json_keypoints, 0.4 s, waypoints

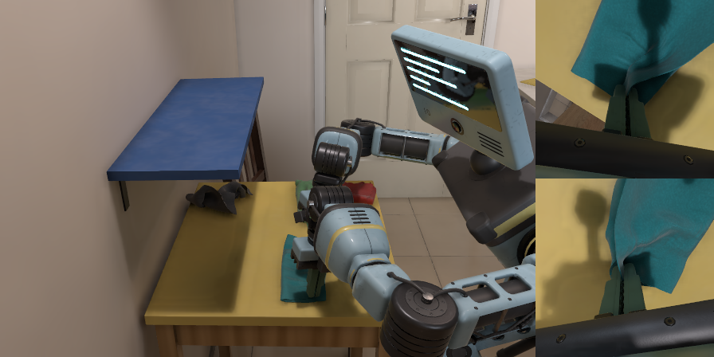R 539 -79 23, 16 1 -99, 88 45 15, 2. L 551 125 21, 16 0 -99, -93 -34 -15, 2. Base. Camera 563 1013 715, 7 -90 -44, -100 -6 -5
{"right": {"points": [518.9, -80.2, 141.8, 528.9, -84.3, 21.7, 548.3, -74.4, 25.0]}, "left": {"points": [531.8, 125.0, 139.3, 541.2, 121.5, 19.3, 561.6, 129.0, 22.7]}, "base": [0.0, 0.0, 0.000]}

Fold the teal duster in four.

{"right": {"points": [508.8, -88.8, 141.5, 510.9, -95.1, 20.6, 539.2, -80.8, 24.6]}, "left": {"points": [521.4, 116.6, 138.7, 522.9, 111.9, 17.8, 552.9, 121.9, 22.0]}, "base": [0.0, 0.1, 0.000]}
